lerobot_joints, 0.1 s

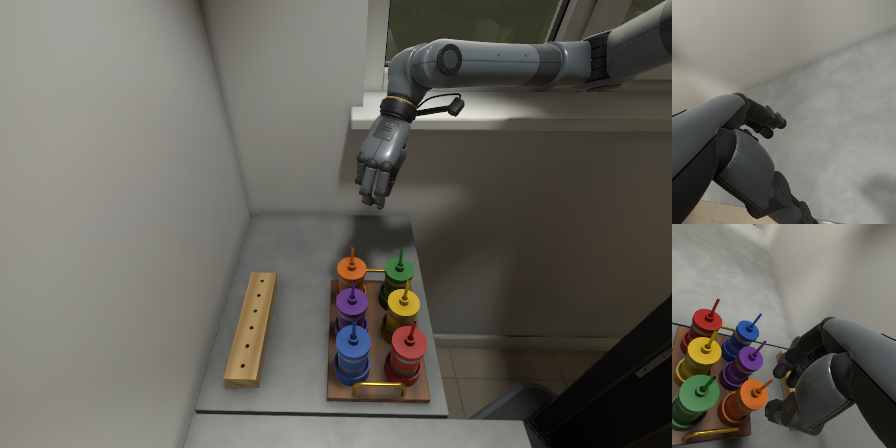R joints -39 42 33 122 82 -65 -42, 342 -479 285, 8 4 -100, 88 47 9, 24, tips 16 26 124, 25 67 125, 6 67 124, -13 40 67. L joints -6 11 -40 130 -18 -89 36, 429 85 303, 0 0 -100, -100 0 0, 96, tips 17 13 122, 29 -106 123, 6 -107 125, -18 -107 121. Torso joints 886. Base. Camera 661 -81 686, -35 -64 -69, -87 49 -1
{"right_j1.pos": -38.5, "right_j2.pos": 42.0, "right_j3.pos": 32.9, "right_j4.pos": 121.7, "right_j5.pos": 82.1, "right_j6.pos": -64.9, "right_j7.pos": -42.2, "right_grip.pos": 25, "right_thumb_x.pos": 16.5, "right_thumb_y.pos": 26.2, "right_thumb_z.pos": 123.7, "right_index_x.pos": 25.3, "right_index_y.pos": 66.9, "right_index_z.pos": 124.9, "right_middle_x.pos": 5.6, "right_middle_y.pos": 66.7, "right_middle_z.pos": 124.2, "right_ring_x.pos": -13.1, "right_ring_y.pos": 40.3, "right_ring_z.pos": 66.6, "left_j1.pos": -6.1, "left_j2.pos": 11.1, "left_j3.pos": -40.2, "left_j4.pos": 129.9, "left_j5.pos": -18.4, "left_j6.pos": -88.9, "left_j7.pos": 36.2, "left_grip.pos": 100, "left_thumb_x.pos": 16.8, "left_thumb_y.pos": 12.6, "left_thumb_z.pos": 122.0, "left_index_x.pos": 29.1, "left_index_y.pos": -106.0, "left_index_z.pos": 123.5, "left_middle_x.pos": 5.6, "left_middle_y.pos": -106.9, "left_middle_z.pos": 124.6, "left_ring_x.pos": -18.0, "left_ring_y.pos": -107.0, "left_ring_z.pos": 121.0, "t1.pos": 886.0, "forward.pos": 0.0, "left.pos": 0.0, "turn_left.pos": 0.0}

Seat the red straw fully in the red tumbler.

{"done": true}
